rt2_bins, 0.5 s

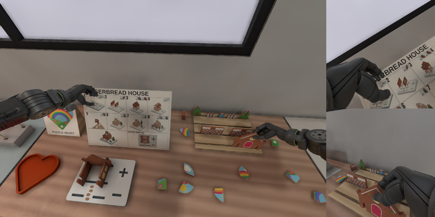R 527 -385 150, 0 65 -76, 100 6 5, 3, tips 14 28 105, 18 45 106, 3 44 105, -11 40 103, -24 41 92. L 548 334 301, 37 -25 -89, -92 3 -39, 29, tips 13 -18 104, 18 -60 105, 4 -60 105, -11 -60 102, -23 -62 92. Base. Camera 142 -2 700, 68 7 -73, 9 -100 -1

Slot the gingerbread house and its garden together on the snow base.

0 125 132 131 127 127 128 255 128 128 128 128 128 128 128 128 128 128 128 128 128 128 128 125 132 128 127 127 128 163 128 128 128 128 128 128 128 128 128 128 128 128 128 128 128 60 195 129
